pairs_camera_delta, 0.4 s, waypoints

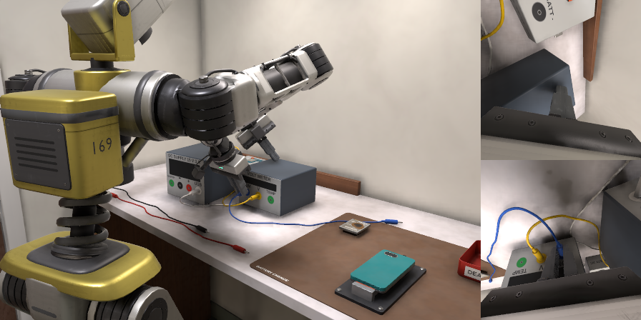R 2 84 1138, 35 75 57, -70 -19 69, 10. L 103 -11 1219, 61 76 21, 77 -63 5, 0. Base. Camera 435, 0 -96 -26

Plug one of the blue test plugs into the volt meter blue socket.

R: position x=+2 y=-1 z=+2 rotation rx=+0.3 ry=+0.2 rz=-0.2 grip=+15 | L: position x=-1 y=+17 z=+2 rotation rx=-1.2 ry=-0.4 rz=+1.7 | base forward=+0 left=+0 turn_left=+0.0
